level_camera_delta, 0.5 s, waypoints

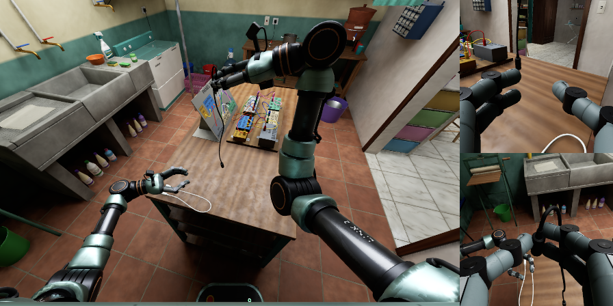R -29 197 421, -87 41 28, 34 6 94, 7, tips 0 -11 145, 12 12 146, -12 12 146. L -187 586 390, 95 4 31, 31 0 -95, 31, tips 0 25 146, 12 -23 146, -12 -23 146. Base. Head 0 48. Camera 746, 0 74 67, 100 0 0

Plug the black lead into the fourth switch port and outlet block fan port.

R501500500500500500493t500509496i500493497m500492497 L500500500500500500499t500500500i500500500m500500500 B500500500
